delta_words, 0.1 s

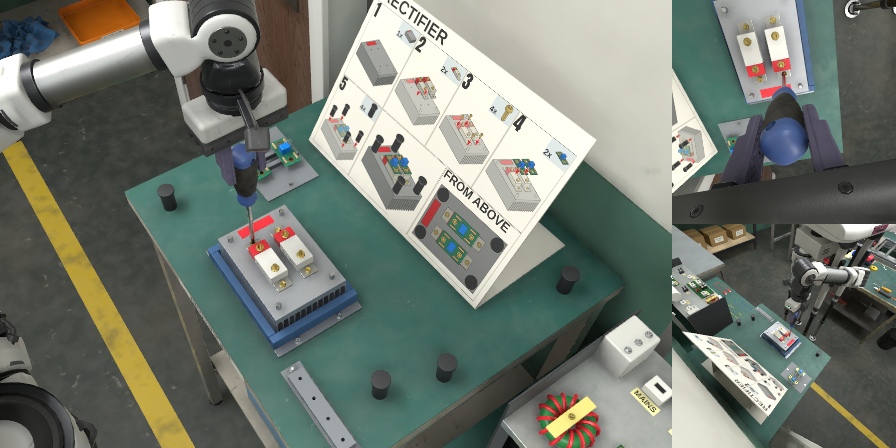R -115 668 589, -2 100 1, -81 -1 -58, 33. Base. Camera 906, 0 80 60, 100 0 0

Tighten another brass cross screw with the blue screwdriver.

R left 1 down 1 near 1 tipnear 1 cw 31 close 9 B500500500
